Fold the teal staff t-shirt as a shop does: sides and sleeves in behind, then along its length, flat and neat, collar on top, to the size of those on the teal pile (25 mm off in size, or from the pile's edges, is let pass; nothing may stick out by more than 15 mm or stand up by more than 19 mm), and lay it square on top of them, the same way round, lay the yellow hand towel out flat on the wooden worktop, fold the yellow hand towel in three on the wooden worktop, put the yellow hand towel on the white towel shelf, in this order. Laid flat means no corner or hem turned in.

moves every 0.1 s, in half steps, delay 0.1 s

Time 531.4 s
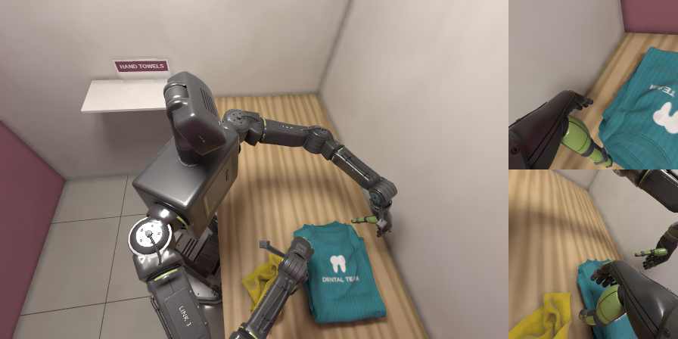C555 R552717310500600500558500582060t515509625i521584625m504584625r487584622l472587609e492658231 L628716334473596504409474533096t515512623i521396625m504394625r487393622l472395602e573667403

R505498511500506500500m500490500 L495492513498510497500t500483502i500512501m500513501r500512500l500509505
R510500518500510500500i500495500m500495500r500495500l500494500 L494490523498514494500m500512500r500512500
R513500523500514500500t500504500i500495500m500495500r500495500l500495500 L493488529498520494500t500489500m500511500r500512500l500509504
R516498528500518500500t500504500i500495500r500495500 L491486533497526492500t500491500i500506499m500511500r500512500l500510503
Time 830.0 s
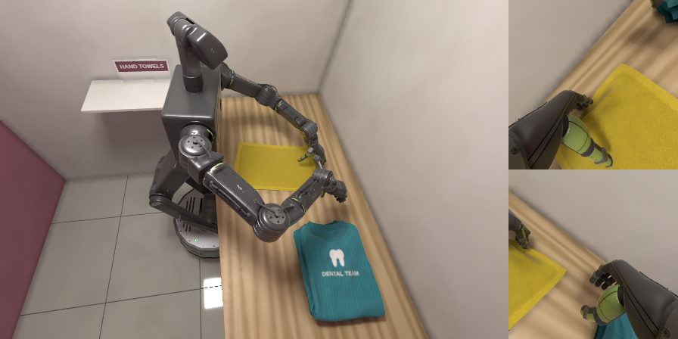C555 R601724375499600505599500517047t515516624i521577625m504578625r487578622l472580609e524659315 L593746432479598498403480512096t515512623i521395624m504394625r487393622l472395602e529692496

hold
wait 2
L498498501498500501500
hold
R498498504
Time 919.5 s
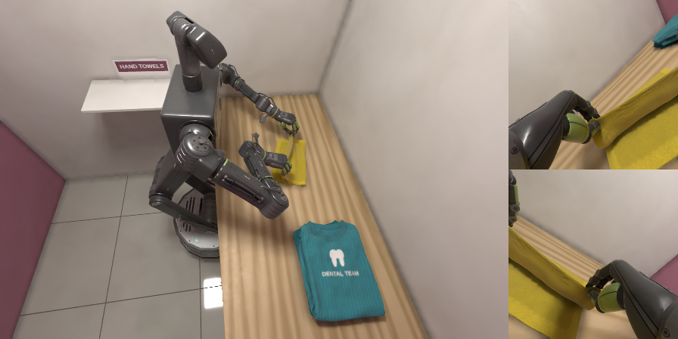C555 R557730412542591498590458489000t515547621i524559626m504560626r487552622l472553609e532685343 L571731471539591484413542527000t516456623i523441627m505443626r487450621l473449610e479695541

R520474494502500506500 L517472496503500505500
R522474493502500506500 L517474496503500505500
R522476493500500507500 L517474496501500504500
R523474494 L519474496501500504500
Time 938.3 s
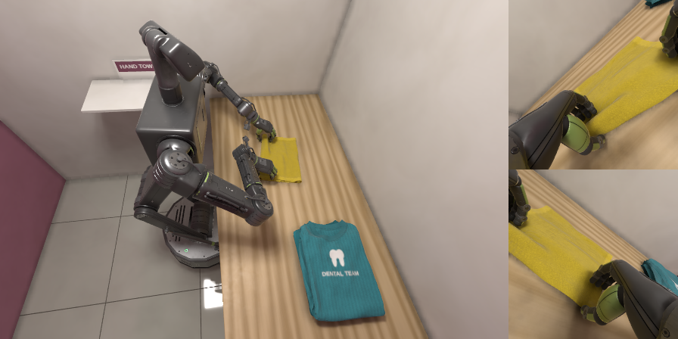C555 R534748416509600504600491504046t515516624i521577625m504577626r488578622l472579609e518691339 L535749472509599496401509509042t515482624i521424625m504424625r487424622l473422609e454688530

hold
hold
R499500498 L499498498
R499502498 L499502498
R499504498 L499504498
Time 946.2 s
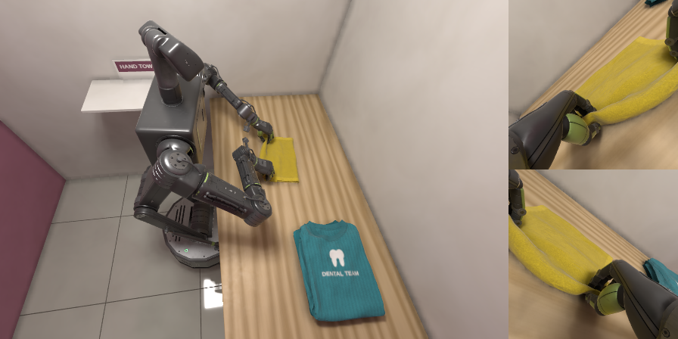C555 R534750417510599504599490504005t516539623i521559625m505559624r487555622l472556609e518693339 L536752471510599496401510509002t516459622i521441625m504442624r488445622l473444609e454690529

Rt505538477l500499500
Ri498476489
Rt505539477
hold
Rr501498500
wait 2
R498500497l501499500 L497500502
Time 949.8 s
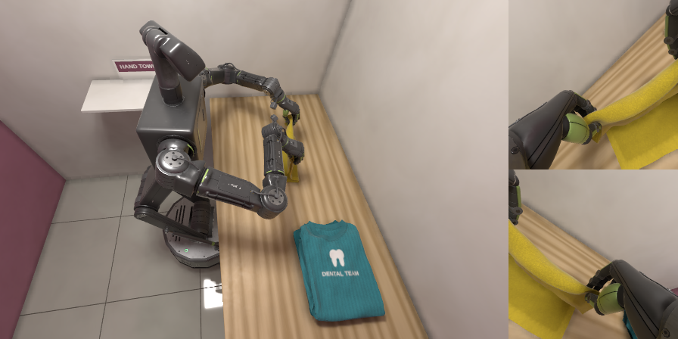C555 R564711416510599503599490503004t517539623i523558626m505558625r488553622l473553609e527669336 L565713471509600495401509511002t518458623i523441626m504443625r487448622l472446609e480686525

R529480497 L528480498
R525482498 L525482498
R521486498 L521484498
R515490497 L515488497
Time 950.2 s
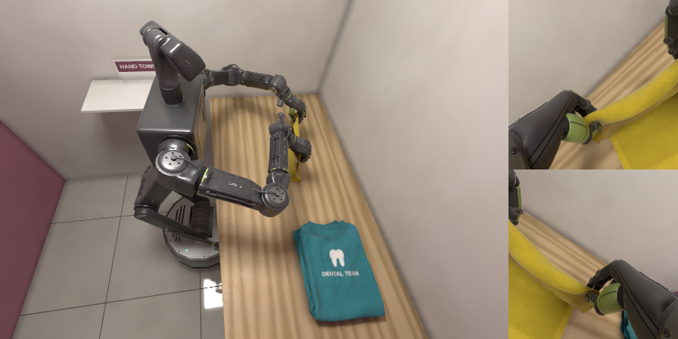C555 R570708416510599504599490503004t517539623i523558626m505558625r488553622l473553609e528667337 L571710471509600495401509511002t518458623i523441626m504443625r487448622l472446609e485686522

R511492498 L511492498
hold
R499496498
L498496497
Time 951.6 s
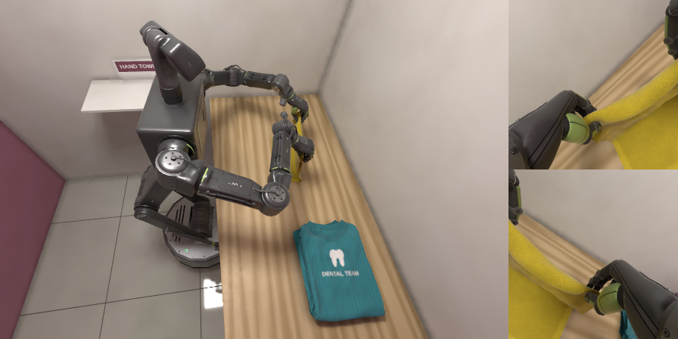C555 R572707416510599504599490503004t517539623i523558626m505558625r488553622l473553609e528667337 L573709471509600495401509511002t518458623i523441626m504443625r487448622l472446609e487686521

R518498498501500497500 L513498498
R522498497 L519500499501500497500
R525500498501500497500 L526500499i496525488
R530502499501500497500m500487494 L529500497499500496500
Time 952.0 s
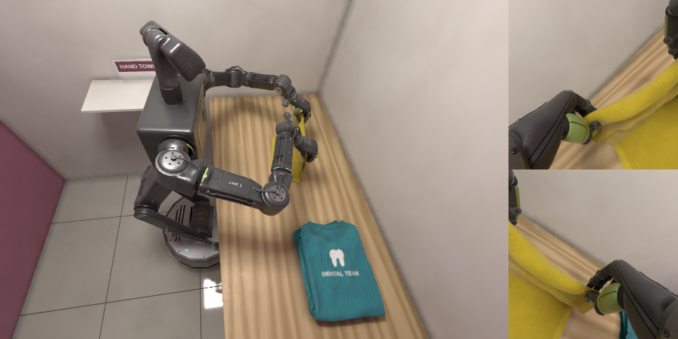C555 R577707415511599504599489503004t517539623i523558626m505558625r488553622l473553609e528667338 L578709471510599496401511510002t518458623i523441626m504443625r487448622l472446609e489687519

R533504499499500496500e502494506 L529500497
R532504497501500494500 L530502499501500494500
R532502497 L530502499501500494500
R532504497499500496500 L529502497499500496500
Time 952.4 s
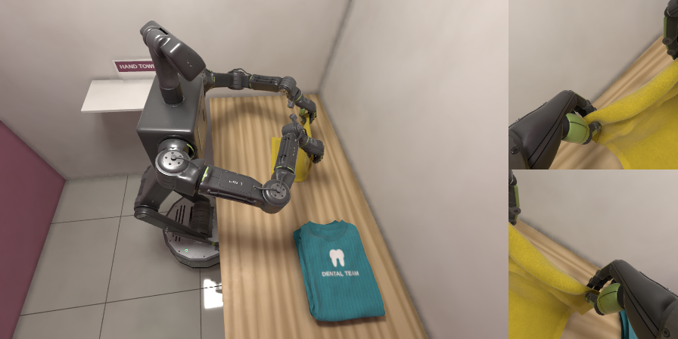C555 R585709415514599504599486503004t517539623i523558626m505558625r488553622l473553609e528666339 L585710471514599495402514510002t518458623i523441626m503442625r487448622l472446609e493688516

R532506497501500494500 L528502498499500496500
R529508497501500494500 L528504498500500493500
R529508497501500494500 L529508497500500493500
R532510497500500493500 L529510497500500493500
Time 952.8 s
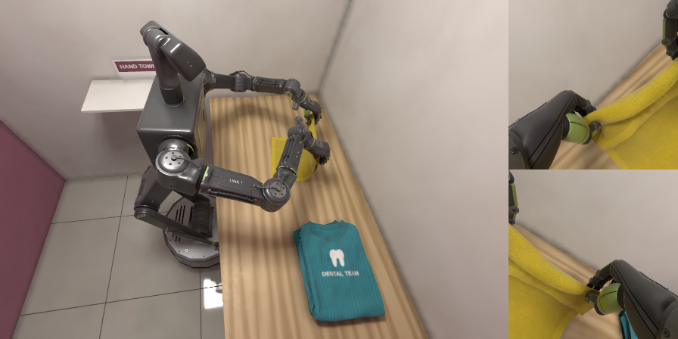C555 R594711415518598504598482503004t517539623i523558626m505559625r488553622l473553609e528667341 L593712471518598495402519510002t518458623i523440626m503442625r487448622l472446609e495689512

R531514496500500493500 L528512498500500493500
R529514497500500493500i497474488 L528514498498500494500
R528514498501500494500 L528516498499500496500
R526516499501500494500 L525516498500500493500
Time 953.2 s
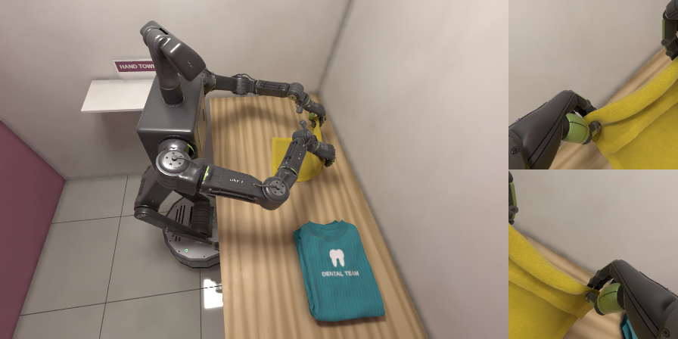C555 R600714415522598504598478503004t516540623i521559626m505559625r488553622l473553609e528669344 L599716471521597494403522510002t518458623i523440626m503442625r487448622l472446609e498690509

R527518496500500493500 L523516499500500493500
R525518498500500493500 L523518499500500493500
R523518499502500492500r500498500e499506516 L522518497500500493500
R522522497502500492500 L521522498500500493500
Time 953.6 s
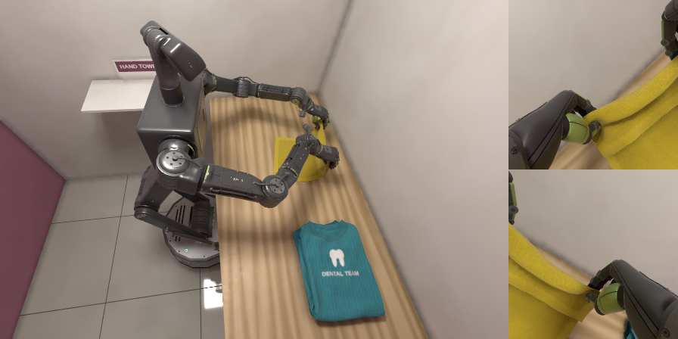C555 R607720415528596504596472503004t516540623i520559626m505559626r488552622l473553609e528672347 L606721471527596494404527510001t518458623i523440626m503442625r487448622l472446609e499692506

R522524497500500493500 L521524498499500491500
R521526498500500493500 L521526498499500491500
R519526496502500492500i499473487 L519526499500500493500
R518526498502500492500 L518526498500500493500
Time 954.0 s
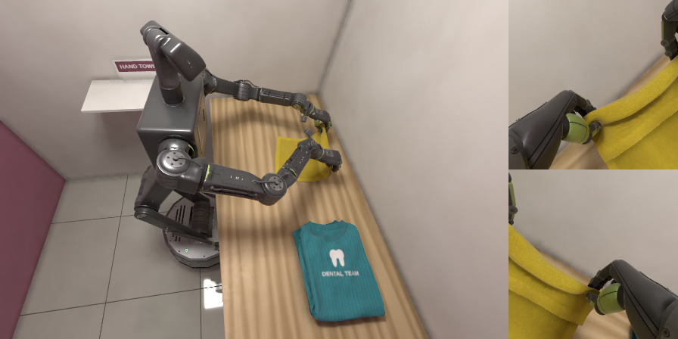C555 R612725415532595504595468503004t516540623i521559626m505559626r487552622l473553609e527675351 L610727471531595493406532510001t518457623i523440626m503442626r487448622l472446609e500694502

R516528499500500493500 L518526498500498493500
R515526497500500493500 L517526496499500491500
R513526498502500492500 L516526499499500491500
R515528497502500492500 L516526499500500493500i496526488
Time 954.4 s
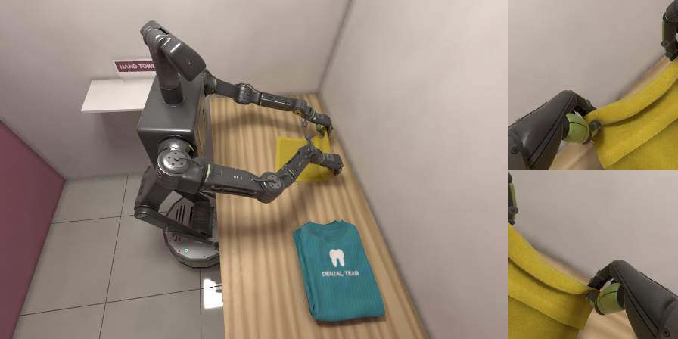C555 R616732415537593505593463503004t516540623i521560626m505559626r487552622l473553609e525679355 L615733471537593493408537510001t518457623i523440626m503442626r487448622l472446609e501697499

R513528498500500493500 L515528497500500493500
R511528498500500493500t505539477m500486493 L515528497499500491500
R506528498502500492500 L513530498499500491500r500501500
R502530496502500492500 L511528498500500493500
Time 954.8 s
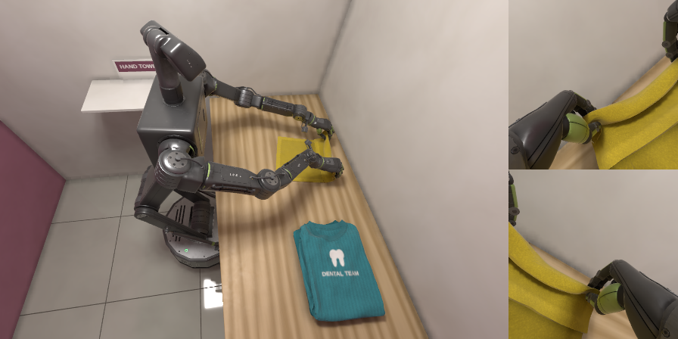C555 R619739415542591505591458503004t516541623i521560626m505559626r487552622l473553609e523683361 L619740471542590492410542509001t518457623i523440626m503442626r487447622l472446609e503698494

R499526498 L505526497501500494500
R498522497499500496500 L502522499499500496500
R497516499 L499516498
R496512498501500497500 L499510498501498497500
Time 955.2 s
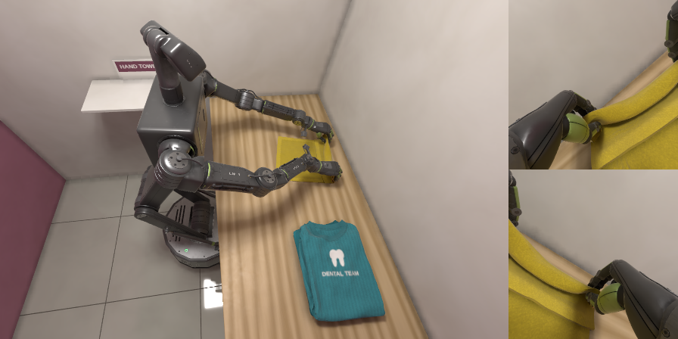C555 R620745415545589505589455503004t516541623i521560627m504560626r487552622l473553609e521686365 L620746471545589492411545509001t518457623i523440626m503442626r487448622l472446609e504699491

hold
hold
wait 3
L495498496
R495496496
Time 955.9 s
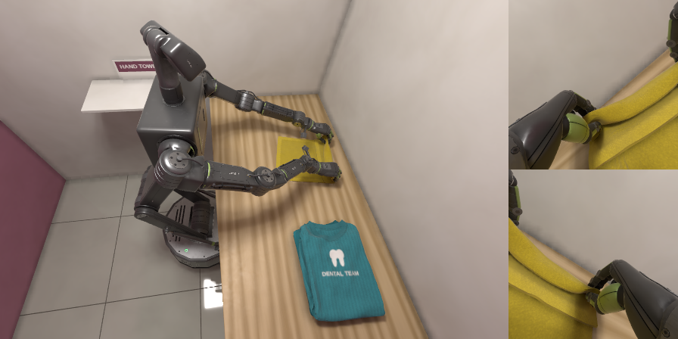C555 R620745415545589505589455503004t516541623i521560627m504560626r487552622l473553609e521686365 L620746471545589492412546509001t518457623i523440626m503442626r487448622l472446609e504700490

hold
hold
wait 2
Rt504534481i499475489m500488494r500501500l499502500 Lt503468481i496523489m501511494r500499500l500498500
Rt501513494i499490495m500499497r500509500l498510501 Lt499489494i497508496m501500498r500491500l498490501
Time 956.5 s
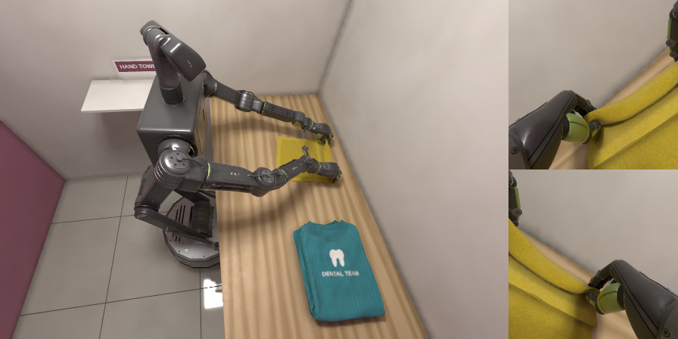C555 R620745415545589505589455503004t516541623i521560627m504560626r487552622l473553609e521686365 L620747471545589492412546509001t518457623i524440626m503442626r487448622l472446609e504700490

Rt500487501i501508499m500511499r500518500l499516501 Lt497515501i497492499m501487499r500482500l498483501
Rt500476502i502514499m500515500r500521500l500520500 Lt494524502i495485500m500485500r500479500l501483500
Rt500474502i501515499m500514500r501515499l501512499 Lt496528502i497484499m500484500r501486499l501486499
Rm500508500r500508499l501508499 Lt498519501i498489500m500491501r500492499l501491499
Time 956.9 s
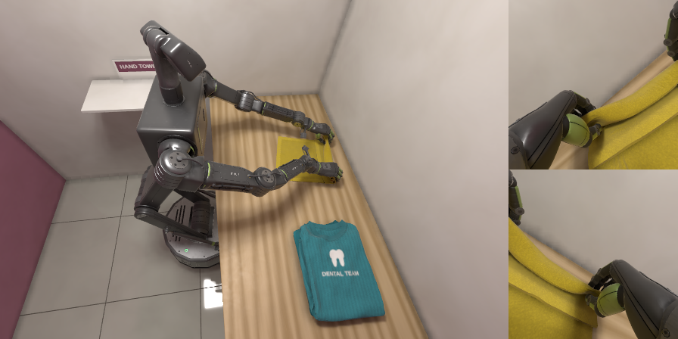C555 R620745415545589505589455503036t515523625i521573625m504574626r487573622l472573610e521686365 L620747471545589492412546509035t515477624i522427626m504427625r487427622l472428610e504700490

Rt500495500i500503500m500502500l501505499 Lt500506500i499497500m500497500l500494499
Lt501499500r500498500
Rt500502500m500499500l500502500
Li500501500
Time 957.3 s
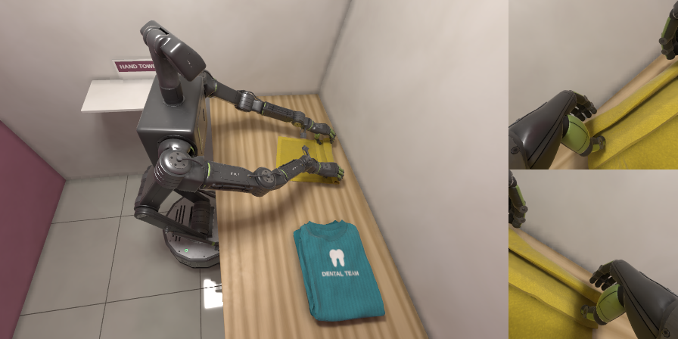C555 R620745415545589505589455503044t515517625i521576625m504576626r487576621l473578609e521686365 L620747471545589492412546509043t515483624i521424626m504424625r487424622l472422609e504700490

R499494498 L498494497499502503500t500499500
R499492498499500503500 L499490498501502504500
R499488498499500506500 L499488498502502506500
R498488497500502507500 L498488497502502506500
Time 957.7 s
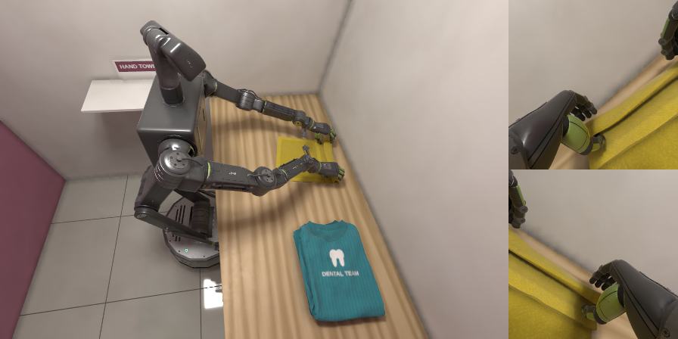C555 R620744415543590505590457503043t515518625i521576625m504576625r487576621l473578609e521685365 L620745470542590492410543510042t515482624i521425626m504424625r488424622l472422609e505698491

R498488497 L499488498500500507500
R496488498501500504500 L499488498500500507500
R496488498499500506500 L498488497502500506500
R498488497499500506500 L496490498502500506500
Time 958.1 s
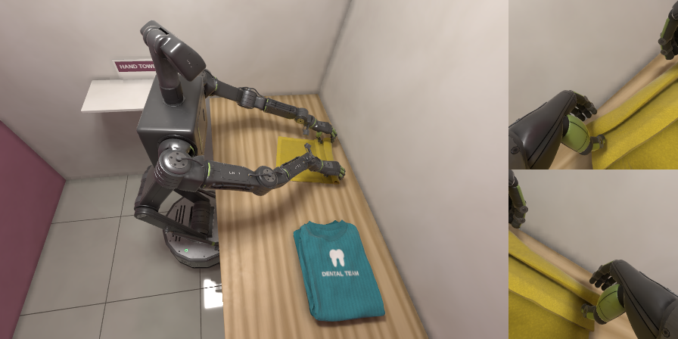C555 R620743415539592504592461503043t515518625i521576625m504576625r487576621l473578609e522684365 L621744471538592492408538510042t515482624i521425626m504424625r488424622l472422609e506695492

R496490498501500504500 L496490498499500506500e509486503
R495490496501500504500e507488500 L496488498500500507500e512484504
R493488497500500507500 L495486496502500506500
R495482496500500507500 L495482496501500504500
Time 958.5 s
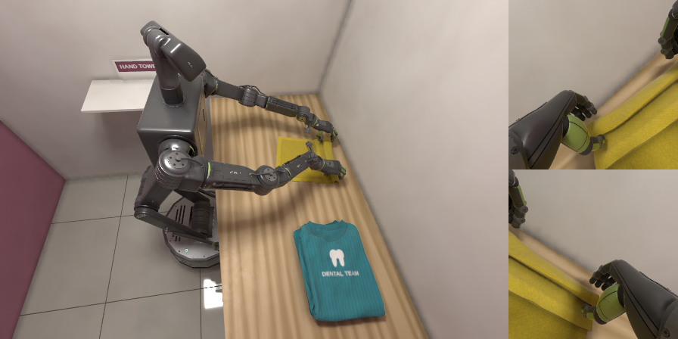C555 R619741415535594504594465503043t515518625i521576625m504576625r487576621l473578609e524681364 L620742470533594493406533511042t515482624i521425626m504424625r488424622l472422609e508693493

R491478497500500507500 L493478497502500506500
R488470496500500510500 L492470498501500509500
R486470497499500513500 L489470498501500512500
R483478497500500514500 L484476499502500513500
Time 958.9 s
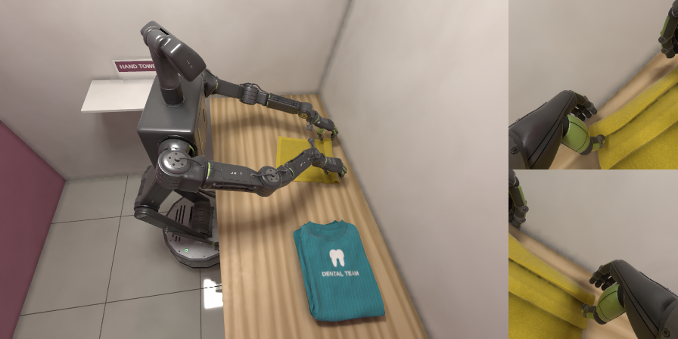C555 R617736415528596504596472503043t515518625i521576625m504576625r487576621l473578609e525678360 L619737471527596493404528511042t515482624i521425626m504424625r488424622l472422609e509690495

R477486499502500513500 L482486498501500512500
R474492498501500512500 L479492497500500510500
R469496497500500510500 L474496498501502509500
R467498498500500507500 L471498500501502509500
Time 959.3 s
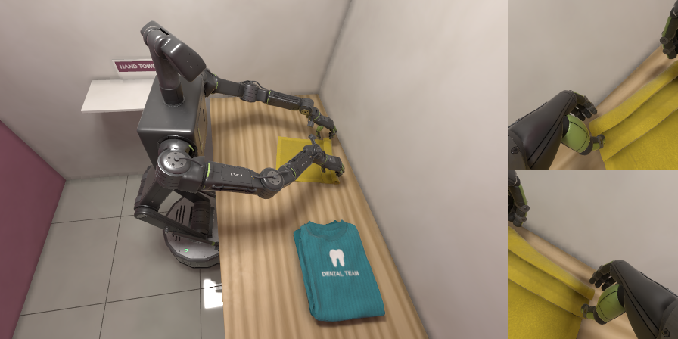C555 R612735415519598504598480503042t515518625i521576625m504576625r487576621l473578609e526677357 L615736471519598494403520511042t515482624i521425626m504424625r488424622l472422609e508689497

R463500499500500507500 L470498501501500509500
R461500500501500509500 L470498501501500509500
R458500499501500509500 L466500499498502508500
R457500498501500509500 L464500500498502508500
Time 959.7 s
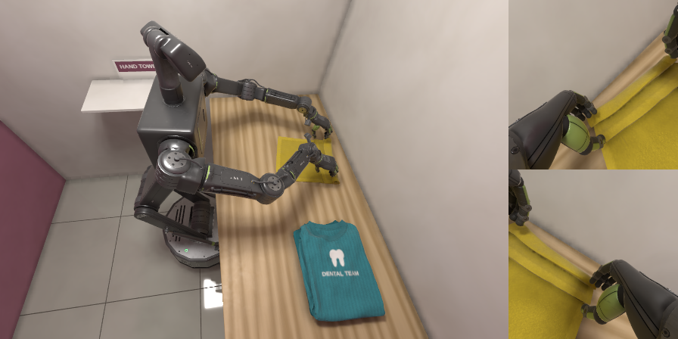C555 R604735415514599505599486503042t515518625i521576625m504576625r487576621l473578609e526678351 L608736471513599493402513512042t515482624i521425626m504424625r488424622l472422609e505690501

R457502500501500509500e500500486 L464500500500500507500
R460502501500500507500e500498490 L467500501500500507500
R468500500499500506500 L471502500500502507500
R474502498501500504500 L477502501
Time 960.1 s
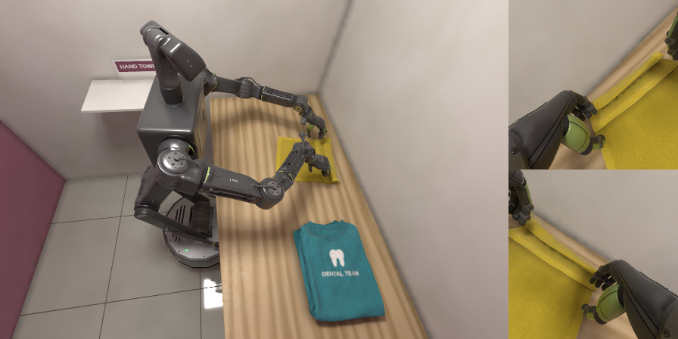C555 R596736416508600505600491503042t515518625i521576625m504576625r487576621l473578609e526678348 L601737472507600493401508513042t515482624i521425626m504424625r488424622l472422609e501690505

R483500500 L486500500501500502500
hold
L498496497
hold
hold
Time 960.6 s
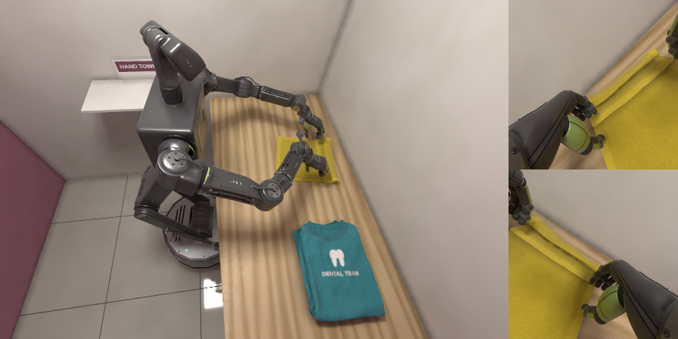C555 R594736416507600505600492503042t515518625i521576625m504576625r487576621l473578609e525679347 L599737472506600494401507513042t515482624i521425626m504424625r488424622l472422609e500690506

hold
R494500499 L494500499
R493504497499500503500 L490502500501500502500
R491508497 L488506501
R489510498 L487510502
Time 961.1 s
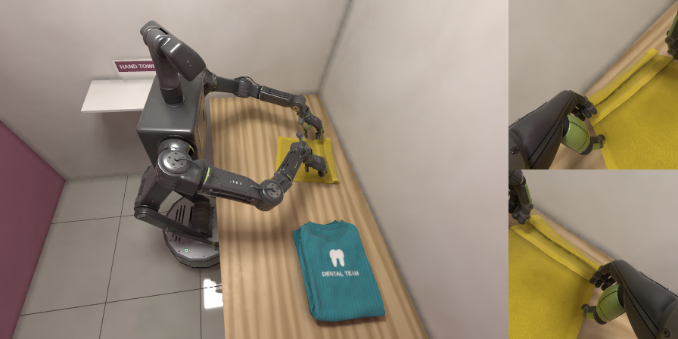C555 R593737416506600505600494503042t515518625i521576625m504576625r487576621l473578609e525679347 L598738472506600494401506513042t515482624i521425626m504424625r488424622l472422609e500691507

R489514498501500502500 L484516501499502503500
R489516498 L486516500
R492518498499502503500 L488518501501502502500
R492520498 L490520500
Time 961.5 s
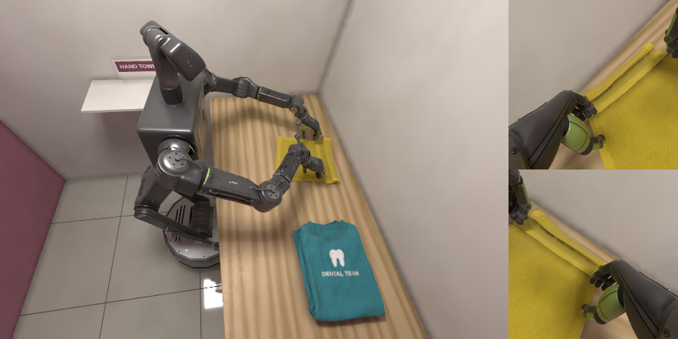C555 R591742416504600505600496502042t515518625i521576625m504576625r487576621l473578609e524681347 L595743473504600494401505514042t515482624i521425626m504424625r488424622l472422609e498692507

R493522497 L493520497501500502500
R496520498 L495520496
R497518499 L496518498
R497516499 L497514499
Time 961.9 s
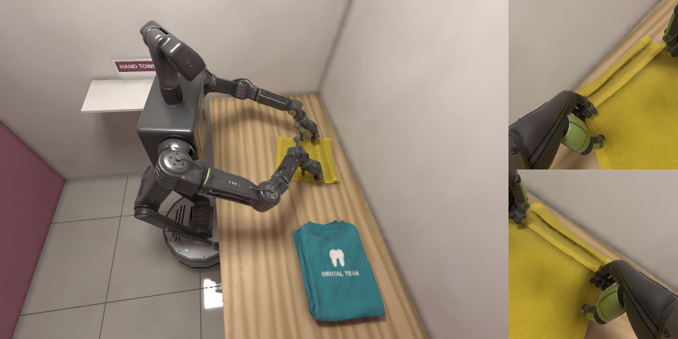C555 R590746416504600505600496502042t515518625i521576625m504576625r487576621l473578609e523684348 L594748473503600494401504514042t515482624i521425626m504424625r488424622l472422609e497694506

R496512498 L499510498
R498506497 L499508498
hold
hold
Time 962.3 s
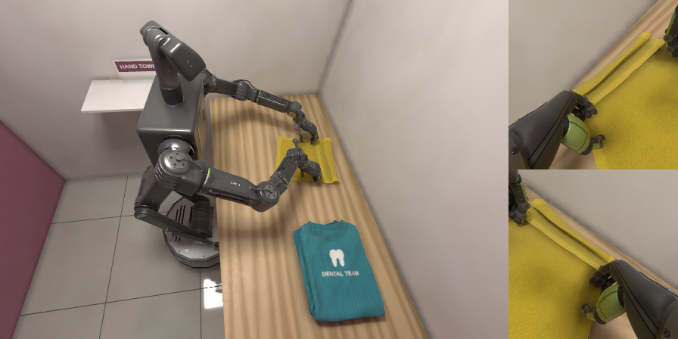C555 R590749416504600505600496502042t515518625i521576625m504576625r487576621l473578609e523685349 L594750473503600494401504514042t515482624i521425626m504424625r488424622l472422609e497695506

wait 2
R497498499
R497500499 L498500497
R498504497 L498504497
R498506497 L496506498
R499506498 L497504499
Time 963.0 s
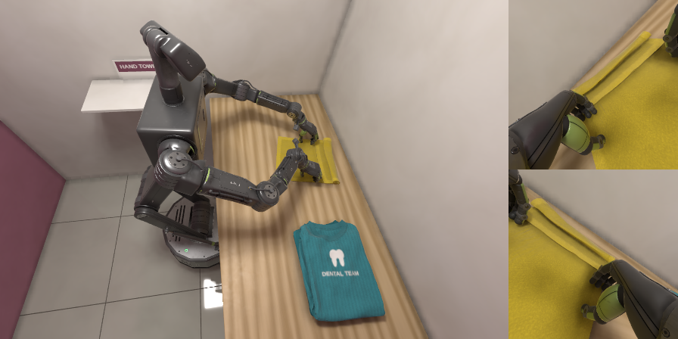C555 R590749416504600505600496502042t515518625i521576625m504576625r487576621l473578609e522686349 L594751473503600494401504514042t515482624i521425626m504424625r488424622l472422609e497695505

R497506499 L499504498
R496506498 L499504498
L499506498
R499506498
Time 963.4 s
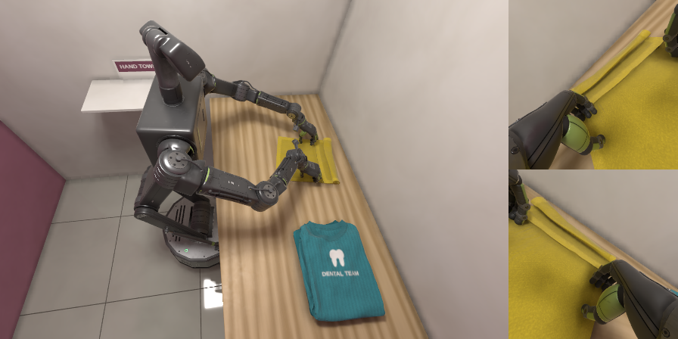C555 R590750416504600505600496502042t515519624i521576625m504576625r487576621l473578609e522686350 L594751473503600494401504514042t515482624i521425626m504424625r488424622l472422609e498695505

L497506499
R499508498 L497508499
R498508497500500500500
R496506498
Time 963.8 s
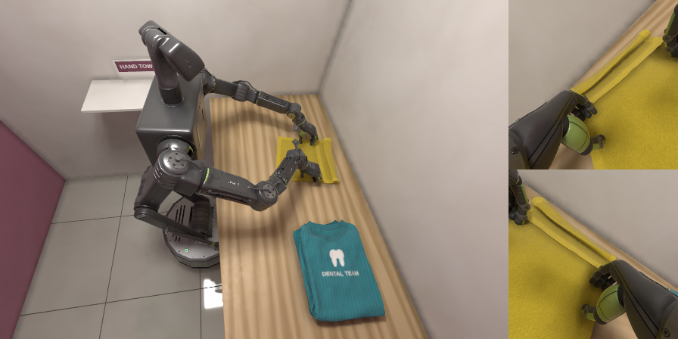C555 R590750416504600505600496502043t515518624i521576625m504575625r487576621l473578609e522686350 L594752473503600494401504514042t515482624i521425626m504424625r488424622l472422609e498695505

hold
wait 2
R498508497500500500500
L497506499
R498506497499500503500 L497506499501500502500
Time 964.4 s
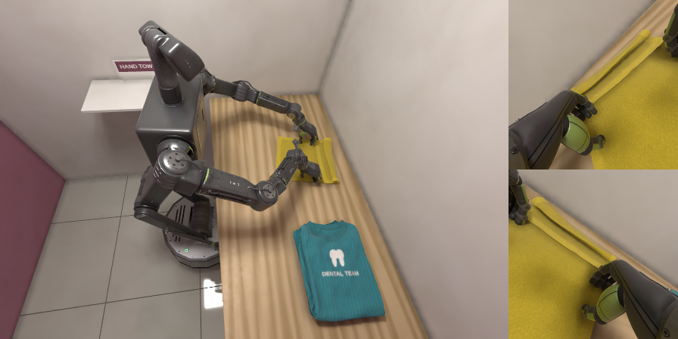C555 R590750416504600505600496502043t515518624i521576625m504575625r487576621l473578609e522686350 L594752473503600494401504514042t515482624i521425626m504425625r488424622l472422609e498695505

hold
Rt500505500i500497500m500498500r500494500l500494500 Lt500495500i500503500m500501500r500506500l501506500
R496506498t501516497i500492499m500496499 L497506499t501484497i500509498m500504499
Rt502525494i500487498m500493499 L497508499t502474493i500514497m500507498l500506500
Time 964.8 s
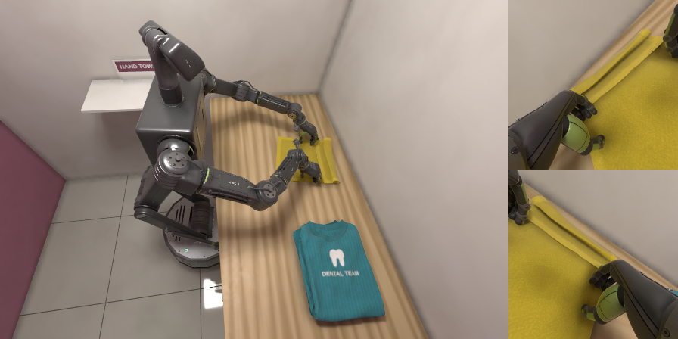C555 R590750416502600505600498502032t515525624i521571625m504573625r487571621l472573609e522686350 L594752473502600494401503514032t515475623i521430625m504427625r488429622l473427609e498695504

Rt502523494i500488498m500493499r500497500l500497500 Lt502475493i500513497m500508498r500503500l500504500
Ri500491498m500493499r500496500l500496500 Lt502484495i500509498m500507499r500504500l500504500
R496504498t500501501i500497500r500494500l500494500 Lt500498501i500504500r500505500l500505500
R493506497t499494503m500497500 L493504500t499505503i500501501m500502501r500505500l500505500
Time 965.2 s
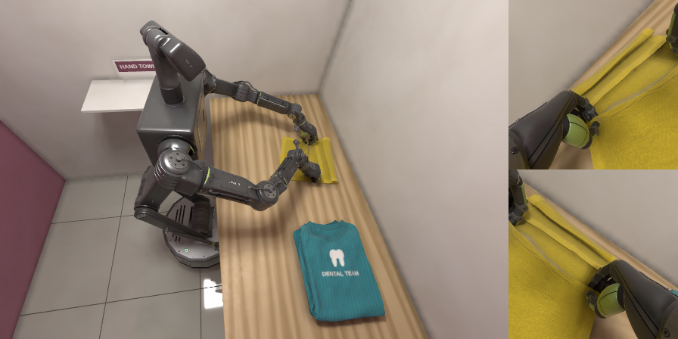C555 R591751416503600505600497502007t517542619i521562623m504567624r487567621l472569609e522686350 L595752473503600494401503514007t517457619i521438623m504433623r488433621l472431609e498695504

Rt499492503i500501501m500499501r500496500l500496500 L494506499t499507504i500500501m500502501r500504500l500505500
R496506498t499493503r500497500l500497500 Lt499507503r500504500
R496508498t499494502i500502501m500499501r500497500l500497500 L496508501t499506502i500499501m500501501l500503500
Rt499494502r500499500l500499500 Lt499506502l500501500
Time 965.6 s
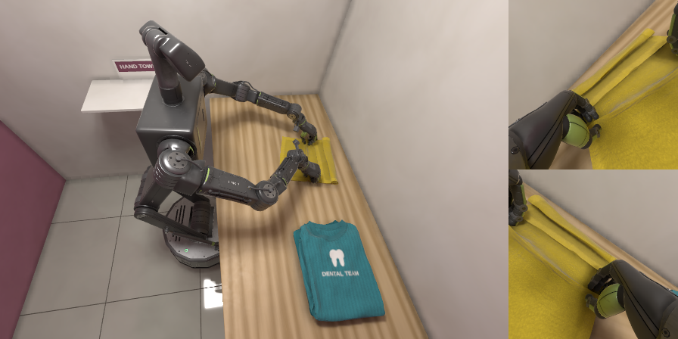C555 R591751416503600505600497502012t516537622i521562624m504565624r487562621l472564609e522686350 L595752473503600494401504514012t516463622i521439624m504435624r488438622l472437609e498695504

Rt499492502i500504501m500502501r500503500l500503500 Lt499508502i500496501m500498501r500497500l500497501
Rt499489502i500506501m500503501r500507500l500507500 Lt499511502i500493501m500496501r500493500l500493500
Rt499489502i500507501m500504501r500508500l500508500 Lt499511502i500492501r500492500l500492500
Rt499488502i500506501m500504501 Lt500512502i500493501m500496501
R496508498t499489502i500505500m500504501 Lt500511502i500495501m500496501
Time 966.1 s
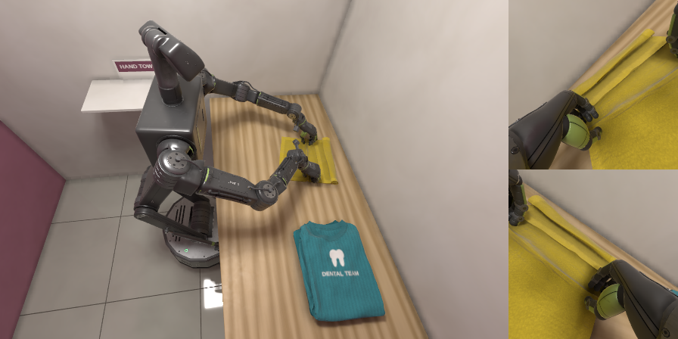C555 R590751416503600505600497502021t515531623i521567625m504567624r487568621l472571609e522686350 L595752473503600494401504514021t515469623i521433625m504433624r488432622l472430609e498695504

Rt499489502 Lt500512502
Rt500490502i501503500m500503501 Lt500511502i500497500m500497501
Rt500501500i500498500m500500501r500494500l500494500 L493510500t500501501i500502500m500500501r500506500l500506500
R495508496t501512498i500492499m500497500 L493510500t501491499i500506499m500503500
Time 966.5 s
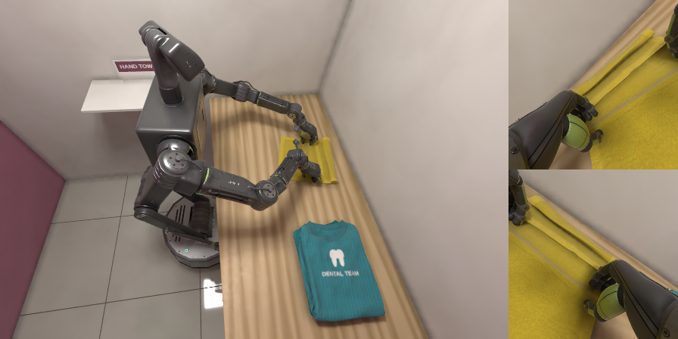C555 R591750416503600505600497502029t515526624i521570625m504570625r487569621l472571609e522686350 L595752473503600494401504514028t515473624i521430625m504430625r488431622l472429609e498695504

Rt502523493i499487497m500494498 Lt502482495i500511497m500505498
Rt503526490i499486496m500493497 Lt502478493i500513497m500507498
R496506498t502522491i500488496m500492498r500498500l500498500 L497508499t502480492i500511497m500507498r500502500l500502500
Rt501512496i500492498m500495500r500498500l500498500 Lt501489496
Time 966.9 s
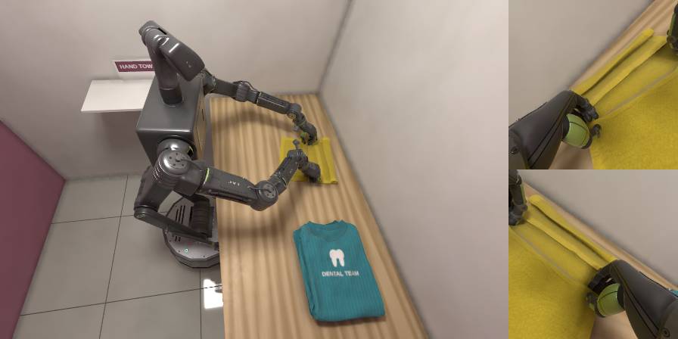C555 R591751416503600505600497502004t516544619i520561623m504564623r487564621l472566609e522686350 L595752473503600494401504514005t517457620i521440624m504435624r488437621l472434609e498695504

R496504498t501507498i500493499r500498500l500498500 Lt500494498i499505499m500504500r500502500l500502500
R496506498t501503499i500494499m500498500r500497500l500497500 Lt499499500i499503499m500502500r500502500l500502500
R496508498t500499501i500495499m500499500r500497500l500497500 L496508501t499502501i500502500r500502500l500503500
Rt500497502i500497500m500499501r500497500l500497500 Lt499504502i500501500m500501500r500502500
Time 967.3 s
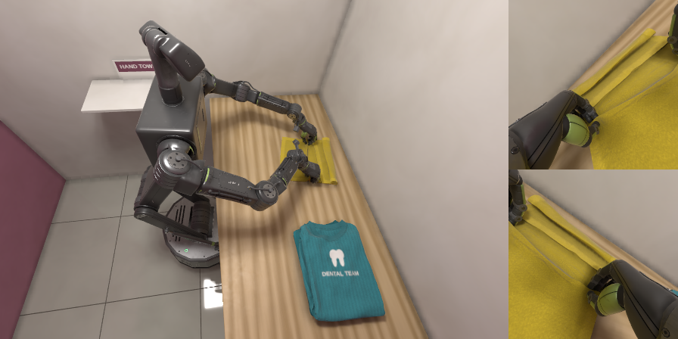C555 R591751416503600505600497502003t516543620i521561624m504562624r487560621l472562609e522686350 L595752473503600494401504514005t517458620i521440624m504436624r488439621l472438609e498695504

Rt500496502i500498500m500500501r500499500l500499500 Lt499505502r500501500
Rt500493502i500501500m500501501r500502500l500502500 Lt499507503i500499501m500500501r500498500l500498500
Rt499489503i500503501m500502501r500505500l500505500 L493510500t499510503i500497501m500499501r500496500l501495500
Rt499489503i500504501m500503501r500505500l500505500 Lt499511503i500496501r500495500
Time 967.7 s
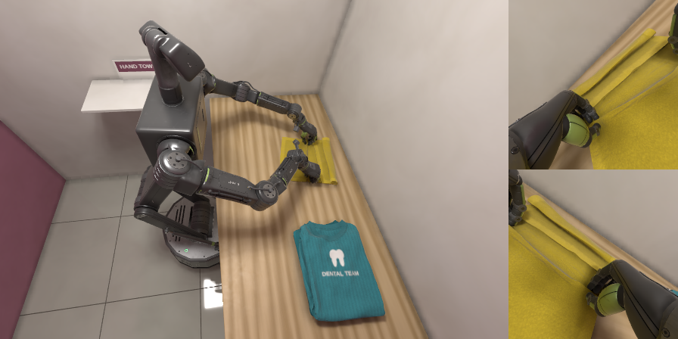C555 R591751416503600505600497502009t516538622i521561625m504562624r487562621l472564609e522686350 L595752473503600494401504514009t516462622i521440624m504437624r488438621l472435609e498695504

Rt499489503i500504501m500503502 Lt499511502i501495501m500499501
Rt499489503i500504501m500503502 L496510501t499511502i501495501
Rt499488502i500504501m500503502 Lt499512502m500499501l500499500
Rt499488502 Lt499511502i500496501
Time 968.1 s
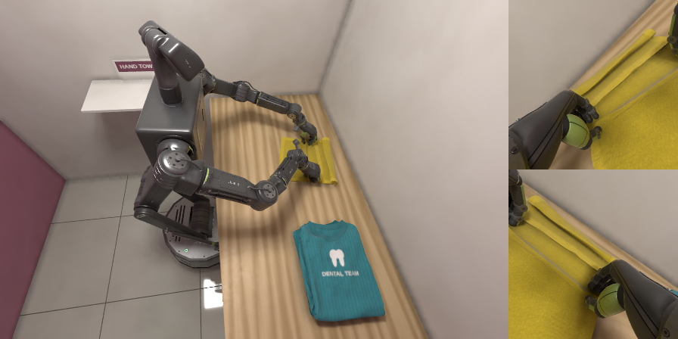C555 R591750416503600505600497502016t515533624i521564625m504563625r487565621l472567609e522686350 L595752473503600494401504514016t515468623i521436625m504437625r488435621l473433609e498695504

Rt499488502m500503502 Lt499511503m500498502
Ri500502500m500504501
Rt499490501 Lt500500501i500502499m501500500r500505500l500506500
Rt499491501 Lt501493498i500506499m500503499r500506500
